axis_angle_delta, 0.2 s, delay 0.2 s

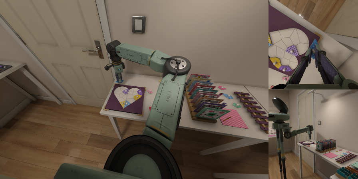R 734 219 70, 1 0 -100, 85 53 0, 9. Base. Head 10 48. Camera 234 14 538, 66 12 -74, 17 -98 0

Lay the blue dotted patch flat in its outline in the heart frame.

position: -4.7 0.7 0.0; rotation: 0.00 0.00 1.00 34.4; gripper: 0.6
base: 0.0 0.0 0.0
